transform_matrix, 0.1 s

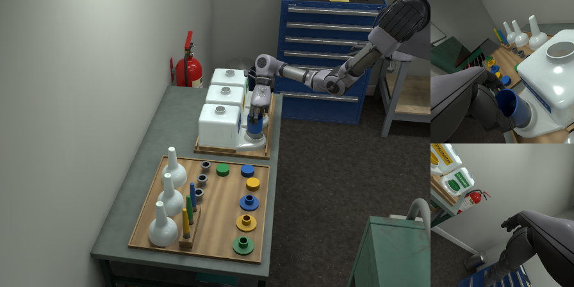R 309 -300 235, 56 -32 -77, 83 26 49, 96, tips 15 -12 123, 26 105 124, 5 106 125, -16 106 122, -40 102 103. L 493 297 163, 1 1 -100, 42 -91 -1, 60, tips 15 -7 124, 24 -81 125, 5 -81 125, -12 -43 56, -28 -40 50. Base. Camera -320 1539 1234, 49 -59 -63, -78 -63 -1
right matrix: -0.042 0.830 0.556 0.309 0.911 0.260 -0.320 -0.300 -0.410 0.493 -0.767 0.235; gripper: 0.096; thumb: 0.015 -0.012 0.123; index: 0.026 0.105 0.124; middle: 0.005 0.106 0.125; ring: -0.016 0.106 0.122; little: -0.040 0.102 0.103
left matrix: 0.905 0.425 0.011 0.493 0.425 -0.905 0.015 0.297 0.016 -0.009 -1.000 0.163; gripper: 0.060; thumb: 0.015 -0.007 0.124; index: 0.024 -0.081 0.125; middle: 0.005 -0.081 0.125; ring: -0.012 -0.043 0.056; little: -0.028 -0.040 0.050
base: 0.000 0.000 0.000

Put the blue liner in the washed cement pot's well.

left matrix: 0.906 0.424 0.013 0.494 0.424 -0.906 0.012 0.297 0.017 -0.006 -1.000 0.149; gripper: 0.045; thumb: 0.016 -0.020 0.124; index: 0.024 -0.075 0.125; middle: 0.005 -0.074 0.123
